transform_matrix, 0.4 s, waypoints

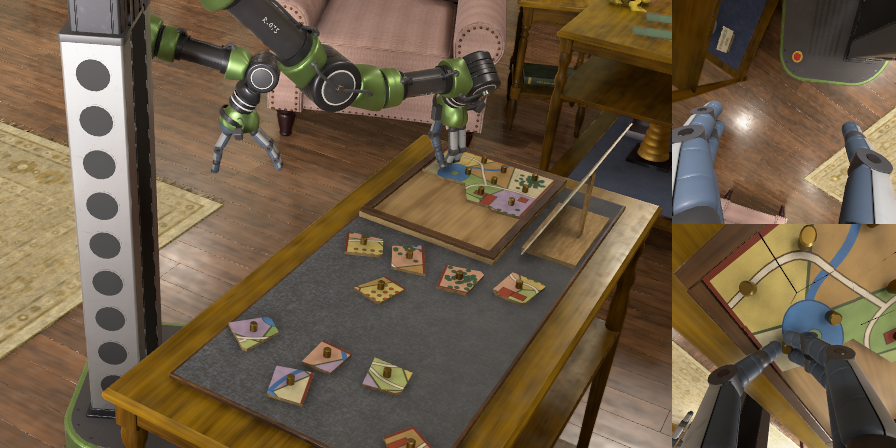R 567 129 838, 0 0 -100, 56 -83 0, 3, tips 0 -11 145, 12 8 146, -12 11 146. L 128 221 738, 16 0 -99, -99 0 -16, 126, tips 0 75 145, 12 -74 147, -12 -74 147. Base. Camera 345 -1796 1826, 0 85 -52, 100 4 6
right matrix: 0.829 0.560 -0.003 0.567 0.560 -0.829 -0.001 0.129 -0.003 -0.001 -1.000 0.838; gripper: 0.003; thumb: 0.000 -0.011 0.145; index: 0.012 0.008 0.146; middle: -0.012 0.011 0.146
left matrix: -0.001 -0.987 0.160 0.128 -1.000 0.001 -0.002 0.221 0.001 -0.160 -0.987 0.738; gripper: 0.126; thumb: 0.000 0.075 0.145; index: 0.012 -0.074 0.147; middle: -0.012 -0.074 0.147
base: 0.000 0.000 0.000

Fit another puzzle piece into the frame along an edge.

right matrix: 0.828 0.560 -0.002 0.567 0.560 -0.828 -0.001 0.129 -0.002 -0.001 -1.000 0.835; gripper: 0.009; thumb: 0.000 -0.014 0.145; index: 0.012 0.012 0.146; middle: -0.012 0.014 0.147
left matrix: -0.001 -0.987 0.160 0.128 -1.000 0.001 -0.001 0.221 0.001 -0.160 -0.987 0.738
